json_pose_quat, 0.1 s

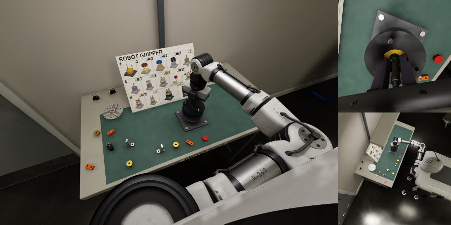R 626 -303 960, 0 -1 -100, -83 -56 0, 20. Base. Head -21 51. Camera 241 -27 1467, 59 -22 -78, -36 -93 0
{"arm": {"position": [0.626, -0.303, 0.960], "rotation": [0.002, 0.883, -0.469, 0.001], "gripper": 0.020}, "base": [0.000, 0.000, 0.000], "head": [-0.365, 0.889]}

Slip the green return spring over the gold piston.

{"arm": {"position": [0.626, -0.303, 0.955], "gripper": 0.000}}
